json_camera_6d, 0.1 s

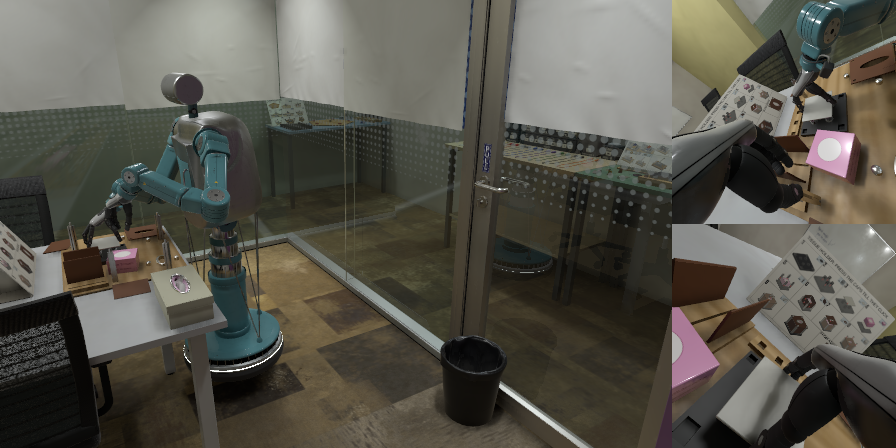R -918 70 1903, 2 95 32, -87 18 -46, 96, tips 16 -11 123, 21 102 125, 4 102 125. L -750 10 1687, 2 94 33, 96 7 -26, 24, tips 15 -27 124, 21 -66 126, 4 -66 125. Base. Camera 1517, -2 -94 -34
{"right": {"position": [-0.918, 0.070, 1.903], "rotation": [0.492, 0.270, -0.828, -0.870, 0.175, -0.460], "gripper": 0.096, "thumb": [0.016, -0.011, 0.123], "index": [0.021, 0.102, 0.125], "middle": [0.004, 0.102, 0.125]}, "left": {"position": [-0.750, 0.010, 1.687], "rotation": [0.272, -0.324, 0.906, 0.962, 0.072, -0.263], "gripper": 0.024, "thumb": [0.015, -0.027, 0.124], "index": [0.021, -0.066, 0.126], "middle": [0.004, -0.066, 0.125]}, "base": [0.000, 0.000, 0.000]}

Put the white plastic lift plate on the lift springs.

{"right": {"position": [-0.918, 0.070, 1.903], "rotation": [0.494, 0.268, -0.827, -0.869, 0.176, -0.462], "gripper": 0.083, "thumb": [0.015, 0.003, 0.126], "index": [0.021, 0.097, 0.126], "middle": [0.004, 0.095, 0.126]}, "left": {"position": [-0.750, 0.010, 1.687], "rotation": [0.272, -0.325, 0.906, 0.962, 0.073, -0.263], "gripper": 0.024, "thumb": [0.015, -0.027, 0.124], "index": [0.020, -0.067, 0.126], "middle": [0.004, -0.066, 0.125]}, "base": [0.000, 0.000, 0.000]}
